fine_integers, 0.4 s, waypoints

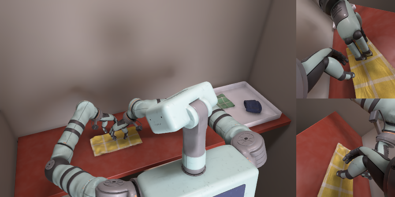R 512 116 61, 0 0 -100, 32 95 0, 34, tips 12 16 105, 18 62 105, 4 62 105. L 586 145 61, -1 0 -100, -27 96 0, 34, tips 12 -16 105, 18 -62 105, 4 -62 105. Base. Camera -274 268 947, 72 -28 -63, -36 -93 -1
51246,11636,6091,-5058,-30984,11,3383,1242,1601,10477,1760,6240,10519,354,6248,10517,58645,14519,6079,4291,-31054,20,3386,1244,-1601,10487,1781,-6247,10536,358,-6247,10510,0,0,0

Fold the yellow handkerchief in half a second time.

51207,13194,1364,-472,-31377,-1,3405,1256,1575,10478,1757,6247,10517,358,6299,10511,59163,12961,1337,-451,-31383,2,3411,1257,-1574,10488,1776,-6307,10532,361,-6254,10506,-5,-3,-5
